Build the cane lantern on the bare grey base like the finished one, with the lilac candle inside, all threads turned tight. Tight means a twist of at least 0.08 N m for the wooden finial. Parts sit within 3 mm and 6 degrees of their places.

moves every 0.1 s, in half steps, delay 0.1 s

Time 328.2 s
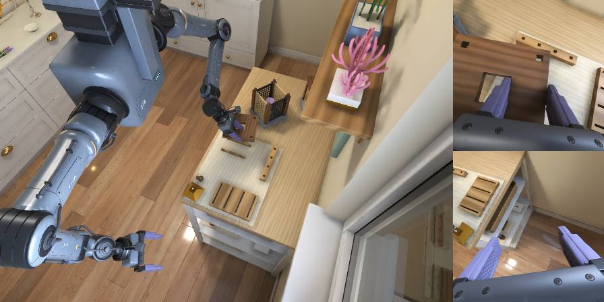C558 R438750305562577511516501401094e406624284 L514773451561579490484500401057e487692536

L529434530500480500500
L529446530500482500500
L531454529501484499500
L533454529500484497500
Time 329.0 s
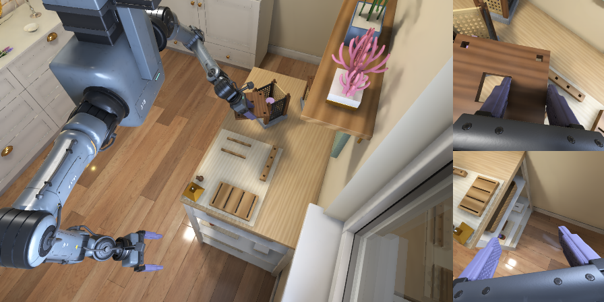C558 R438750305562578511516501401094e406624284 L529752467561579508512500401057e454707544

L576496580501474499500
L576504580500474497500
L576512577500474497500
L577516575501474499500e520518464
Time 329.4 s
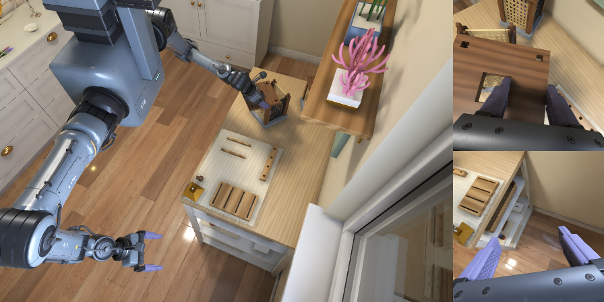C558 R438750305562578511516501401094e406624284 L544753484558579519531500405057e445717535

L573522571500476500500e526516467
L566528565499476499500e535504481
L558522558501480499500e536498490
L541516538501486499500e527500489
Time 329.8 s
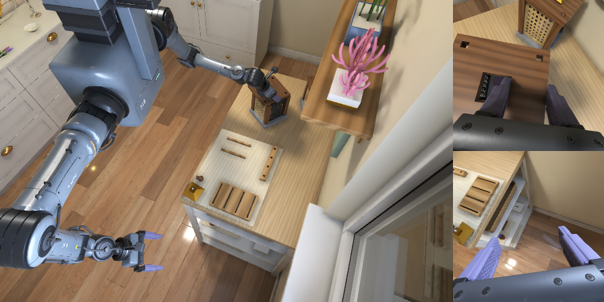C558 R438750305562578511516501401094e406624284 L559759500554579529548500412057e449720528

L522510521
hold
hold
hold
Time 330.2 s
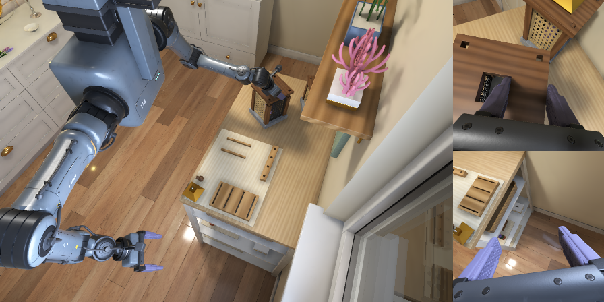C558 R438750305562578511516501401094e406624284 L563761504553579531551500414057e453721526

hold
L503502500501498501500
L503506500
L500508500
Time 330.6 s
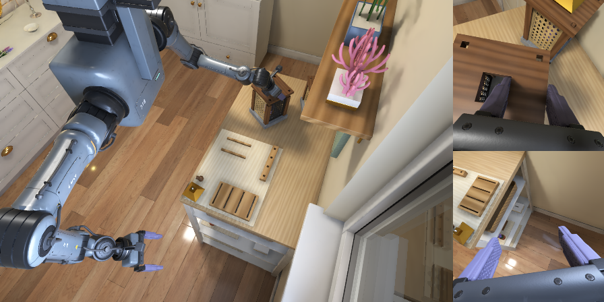C558 R438750305562578511516501401094e406624284 L564761504553579532552500415057e453721526

L499508501
L500508500501500501500
L500508500
L500508500
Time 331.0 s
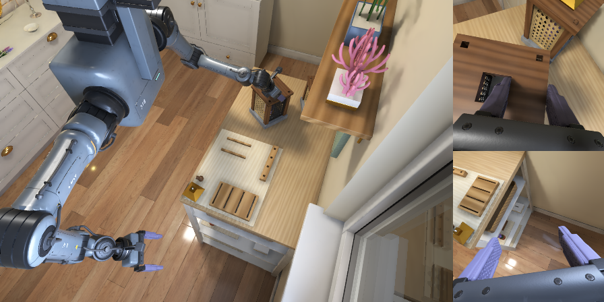C558 R438750305562578511516501401094e406624284 L564763504552579533552501415057e454720526

L500510500
L500508500
L500508500
L500508500
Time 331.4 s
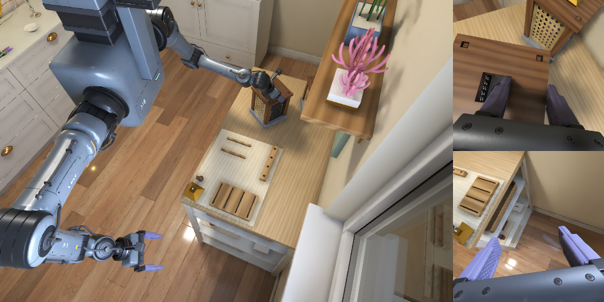C558 R438750305562578511516501401094e406624284 L563765504552579533552501415057e454720526

L500508500
L501506501
hold
hold
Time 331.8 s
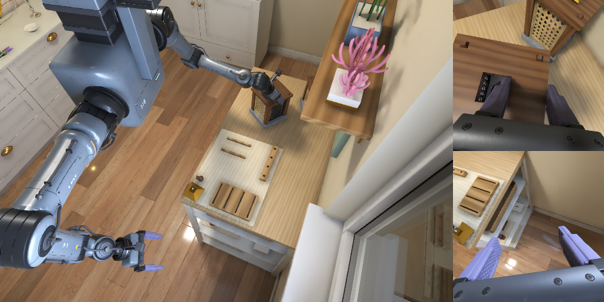C558 R438750305562578511516501401094e406624284 L564767504552579533552501415057e454720526

hold
L500502500500500500514
hold
hold
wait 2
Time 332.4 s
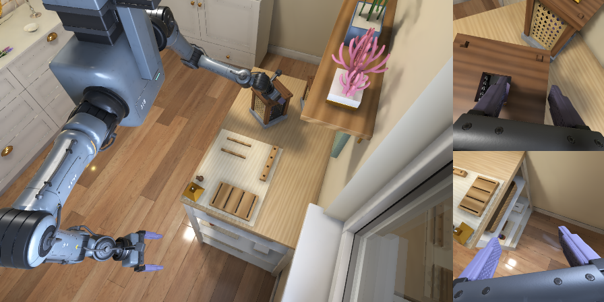C558 R438750305562578511516501401094e406624284 L564767504552579532552501415072e454720526

L500500500
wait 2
L500488500
L500476500
L500466500
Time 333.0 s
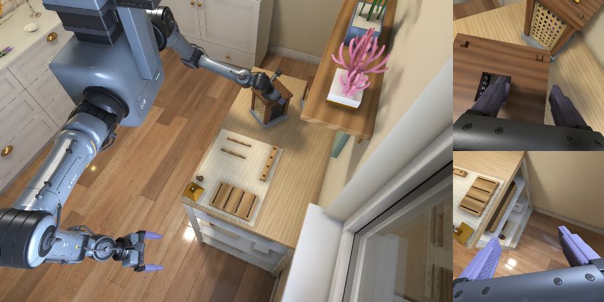C558 R438750305562578511516501401094e406624284 L564766504552579532552501415071e454720526

L497462497500502500474
L490458488500512500500
L479460472501524499500
L466478457501532499500
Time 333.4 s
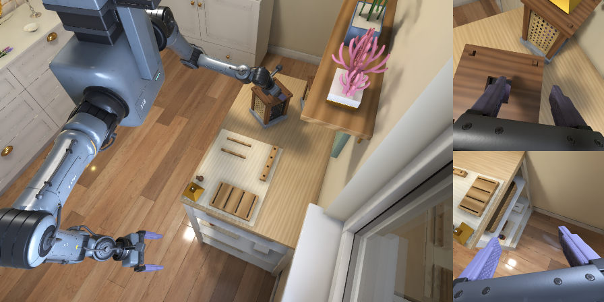C558 R439750305562577511516501401094e406624284 L563758503554579530549501413071e452721526

L459498447501534499500
L453510442500536500500e443512493
L454510441499538499500e443512490
L453510439500536497500e446506493
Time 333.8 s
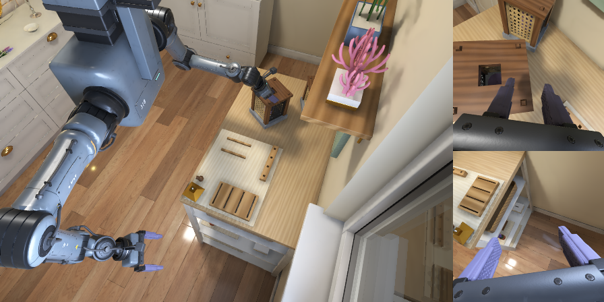C558 R438750305562578511516501401094e406624284 L554756492560578516525501403045e442723526

L453508442500536497500e450502497
L452508441499536499500e456500500
L452508441500536500500e460498501
L450508439500538500500e466496501
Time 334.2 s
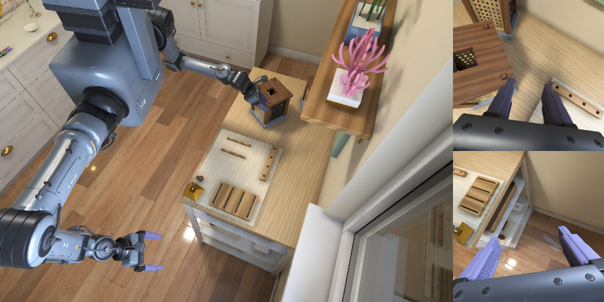C558 R438750305562578511516501401094e406624284 L543758479564577499497501400045e431723526

L449506438499538499500e472494507
L449506441499536499500e476494511
L447506439499536499500e482492510
L447504437499536499500e488492510
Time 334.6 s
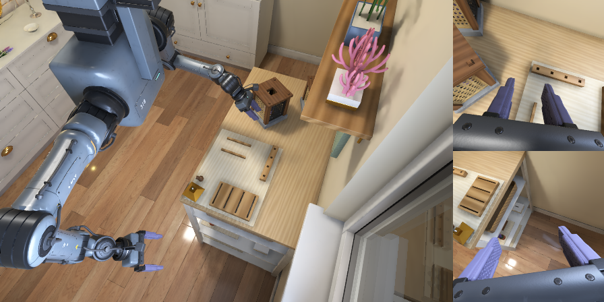C558 R438750305562578511516501401094e406624284 L532759466562576481469501405045e425722527

L446502438499536499500e492492512
L446502438499538499500e498494511
L446500438499538499500e500494508
L443500438499536499500e506496505
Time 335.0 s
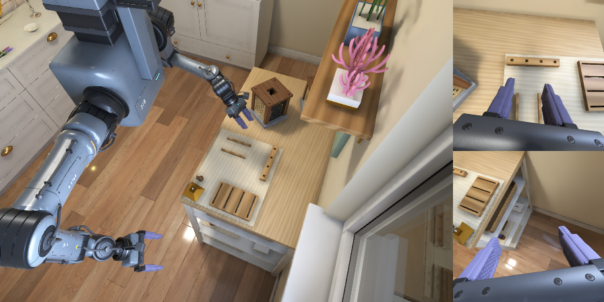C558 R438750305562578511516501401094e406624284 L520760452555575464444501417045e423720530

L443500438500536500500e510498504
L443502438500538500500e514502500
L444502439497538500500
L444506439497536500500
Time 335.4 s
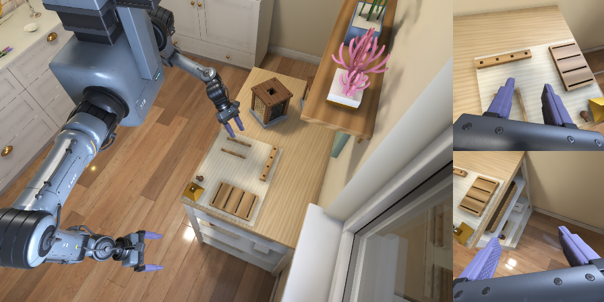C558 R438750305562578511516501401094e406624284 L507760438543575450423501436045e424720530

L446508441499536499500
L445512442497536500500
L445516445497538500500e521512481
L446522446499538501500e520516475
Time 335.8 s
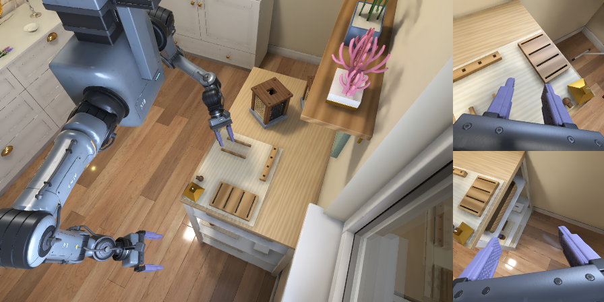C558 R438750305562578511516501401094e406624284 L495762425528574439409501459045e428721529

L447526445499536501500
L449530449499536499500
L449534449497536500500
L449538452499536501500
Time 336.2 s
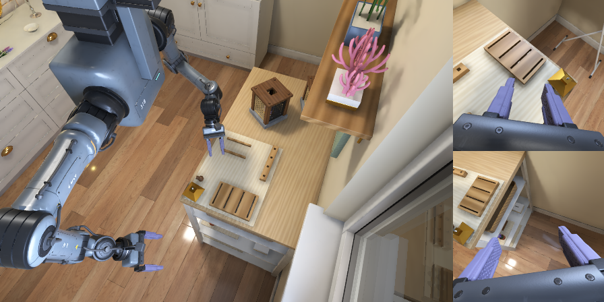C558 R438750305562578511516501401094e406624284 L483767414510573433401501486045e433725523

L450540453499536501500
L450544453497538500500e524516457
L449544452497538500500e538512459
L449542452499536501500e561504467
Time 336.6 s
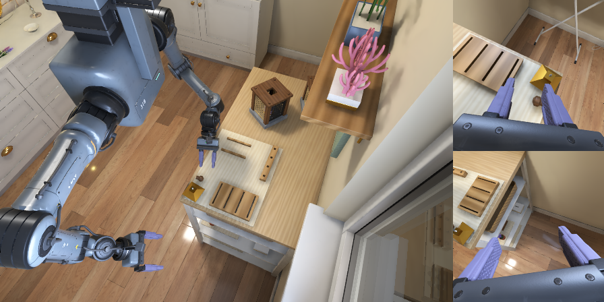C558 R438750305562578511516501401094e406624284 L472776403490572431401501514045e439728515

L453542456500536500500e573500467
L455542460499534501500e574496462
L456538462499532501500e569494458
L467528471500524500500e558492464
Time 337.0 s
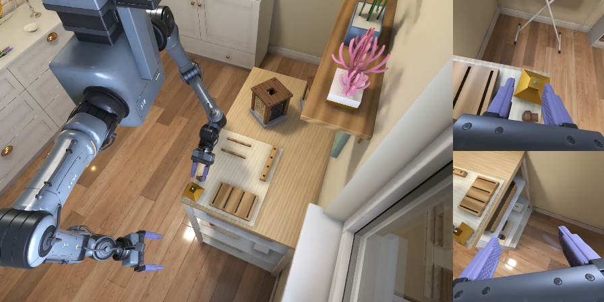C558 R438750305562578511516501401094e406624284 L461786393472571436409500541045e453728507

L478520482500516500500e542492476
L490510493499508501500e522494488
hold
hold
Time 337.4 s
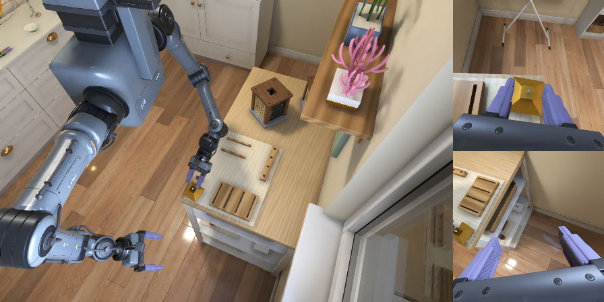C558 R438750305562578511516501401094e406624284 L456791389463571440415500553045e463727501

hold
L496512496e510498495
L491526495500502500500e518494492
L491534492e519494488
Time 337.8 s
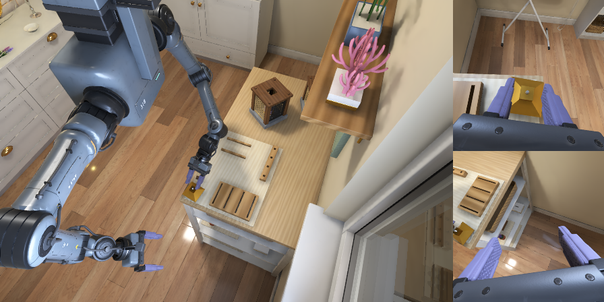C558 R438750305562578511516501401094e406624284 L455793388463571440415500553045e463726501

L493536493e519494485
L496532493e515496487
L498524496e510498490
L497512497
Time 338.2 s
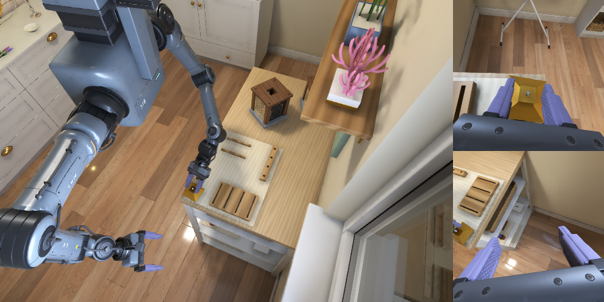C558 R438750305562578511516501401094e406624284 L454800387462571440415500553045e467725498

hold
L500500500
L500500500500500500460
L500500500500500500460
L500500500500500500460
hold
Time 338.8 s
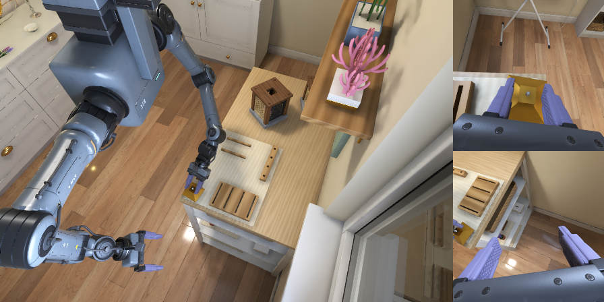C558 R438750305562578511516501401094e406624284 L453801387462571440415500553045e468725497

L500500500500500500460
L500500500500500500472
hold
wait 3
L500486500e516492504
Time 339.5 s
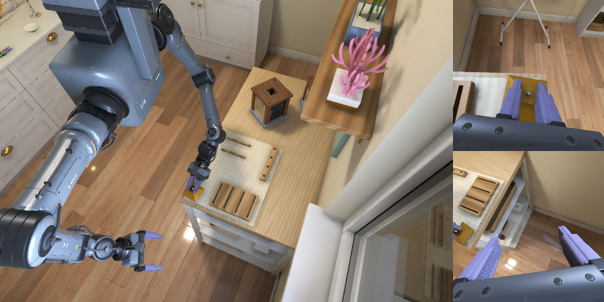C558 R438750305562578511516501401094e406624284 L453801387462571440415500553025e468725497

L501468501e530484512
L512446508501496499500e540474527
L518432519500490500500e535472544
L531422537499486501500e520472563
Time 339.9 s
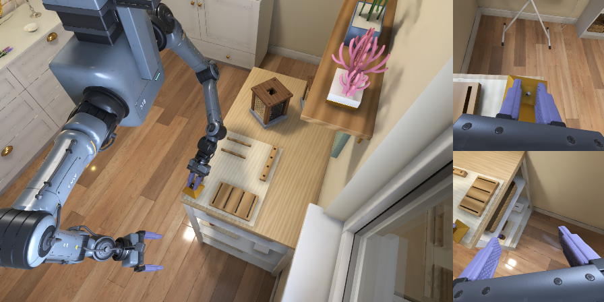C558 R438750305562578511516501401094e406624284 L455792388464571440414501551025e473722500

L543422554500484500500
L548422559500482500500
L550422558500480500500
L550422558499480501500
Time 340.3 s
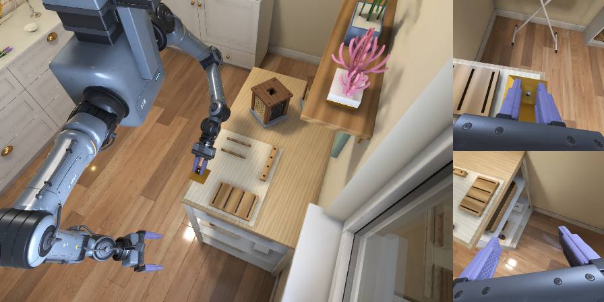C558 R438750305562577511516501401094e406624284 L464775399473571435408500539025e477715516

L551424559499480501500
L553426561500480500500
L556430563500480500500
L559438569500480500500e485446568
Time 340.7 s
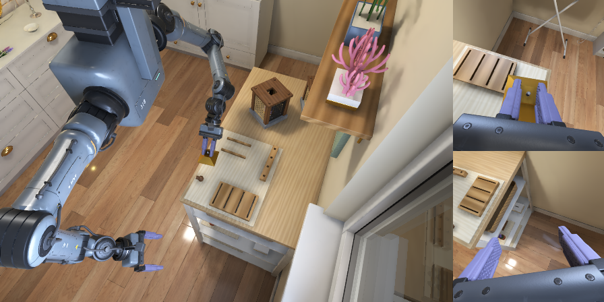C558 R438750305562578511516501401094e406624284 L476758412483571432403500525025e478704532

L560446573500480500500
L562454575500480500500
L566462579500480500500
L568472583500480500500
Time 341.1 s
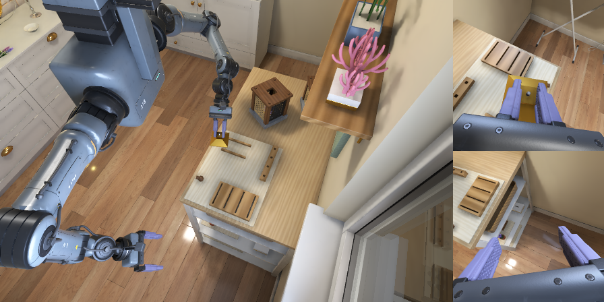C558 R438750305562578511516501401094e406624284 L489747429494571430400500509025e474691547

L569482584500480500500
L570490586500480500500
L570496586499480499500
L570500586499482499500
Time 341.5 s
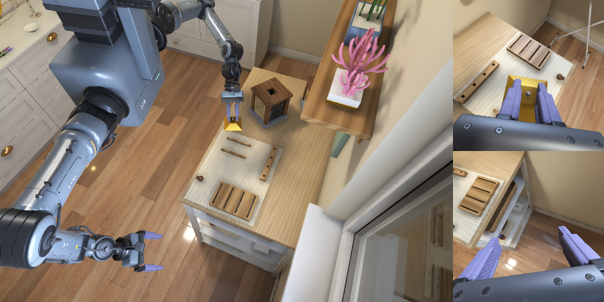C558 R438750305562578511516501401094e406624284 L505743447504571430400500494025e468675559

L572502587500482500500
L572504587500480500500
L569508587500480500500
L569510587500482500500
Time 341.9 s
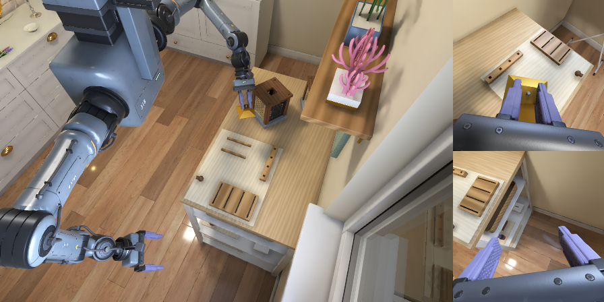C558 R438750305562578511516501401094e406624284 L520744466514571431402500480025e463664564

L569512587501482499500
L569514587501480499500
L569516587500480500500
L569518587500480500500
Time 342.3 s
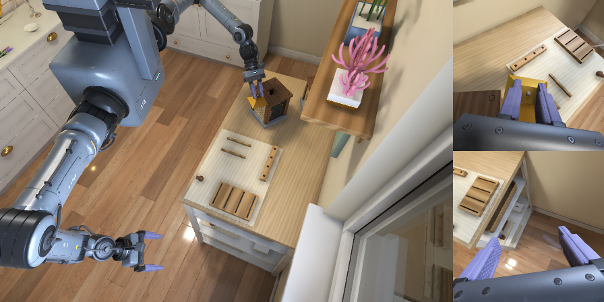C558 R438750305562578511516501401094e406624284 L536747486524571434406500466025e461660565

L569520584500480500500
L566520581500482500500
L560520576500484500500
L544514558501486499500
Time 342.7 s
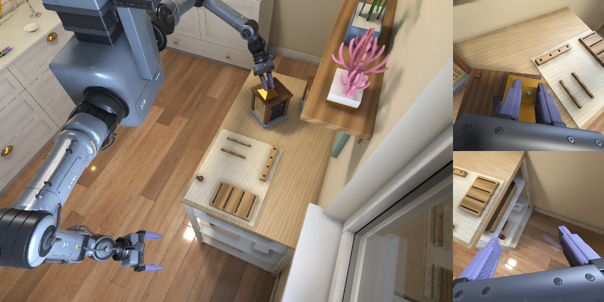C558 R438750305562578511516501401094e406624284 L551751504533571437412500453025e463663564

L529510539501490499500
L515504519
L506500505
hold
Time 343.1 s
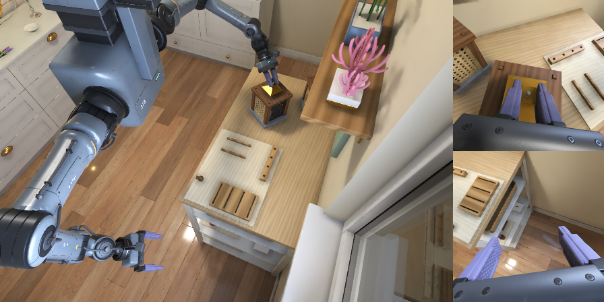C558 R438750305562578511516501401094e406624284 L556753511537571440414501448025e464666563

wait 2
L500504500
L499508501500500503500
L499512501
L500510500
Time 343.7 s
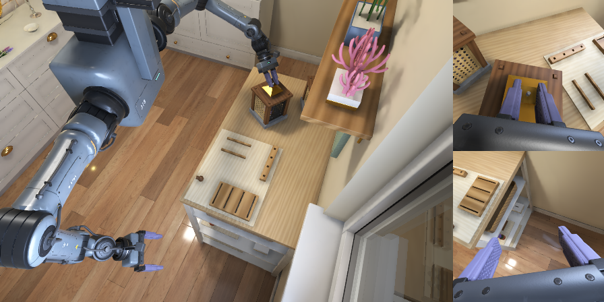C558 R438750305562578511516501401094e406624284 L556754511536571440414500448025e465667563

L500510500
L501512501
L500512500
L500510500
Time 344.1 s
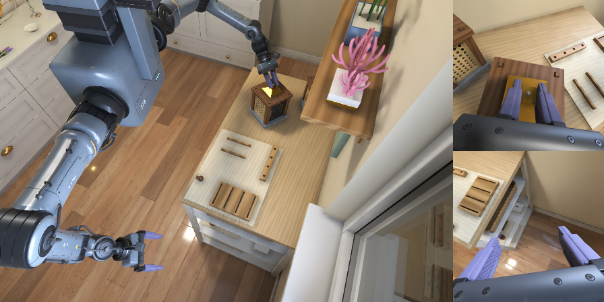C558 R438750305562578511516501401094e406624284 L557756511536571440414500448025e465668562

hold
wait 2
L497504500501500501519
hold
hold
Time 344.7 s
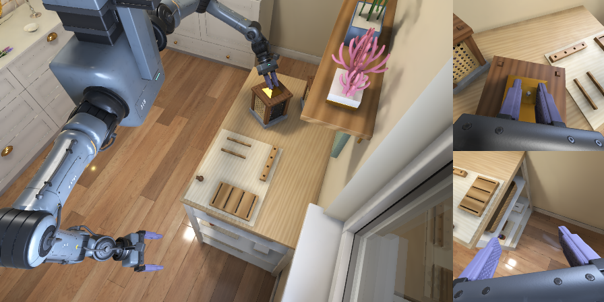C558 R438750305562578511516501401094e406624284 L557757511536571439414500449025e465669562

hold
hold
hold
L500500500500500500500
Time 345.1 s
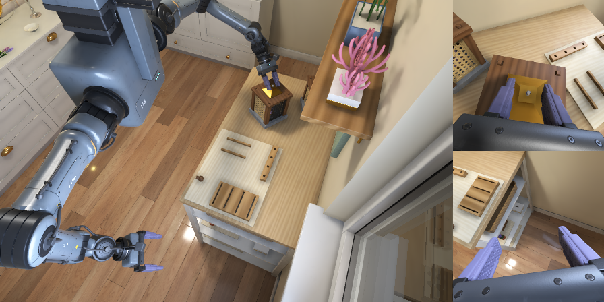C558 R438750305562578511516501401094e406624284 L556758511536571440414500448044e465669562

L500500500
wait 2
L499484504
L496468507
L495456511
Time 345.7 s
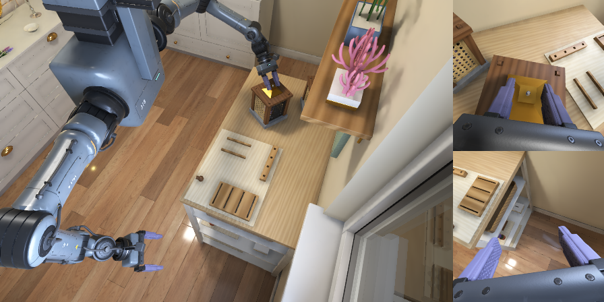C558 R438750305562578511516501401094e406624284 L556757511536571440414500448044e465668562

L490452507500500500504
L477454492504496504500
L462464470510490507500
L449484444513488510500
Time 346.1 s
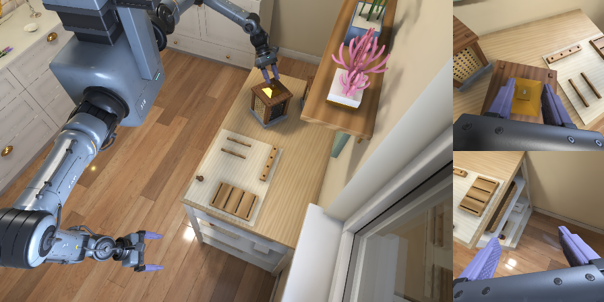C558 R438750305562578511516501401094e406624284 L553747512536573441415500447044e462660565

L440506427516486512500
L435516420516486512500
L437516418516486512500
L437514418515486514500
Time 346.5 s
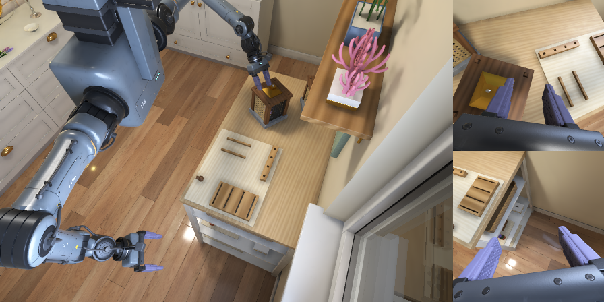C558 R438750305562578511516501401094e406624284 L541746498535581454421500439048e460655566

L437510418515486514500
L434510419515486514500
L434508419515488514500e544570468
L433506420515488514500
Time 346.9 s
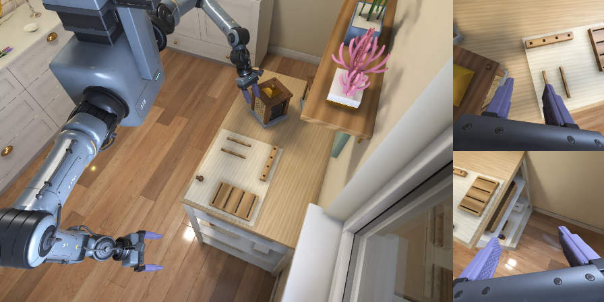C558 R438750305562578511516501401094e406624284 L526749480531589467428499430048e465666563

L434504421513486515500
L433506420512486517500e584570417
L435504420512488514500e602538404
L443506430510488512500e609494405
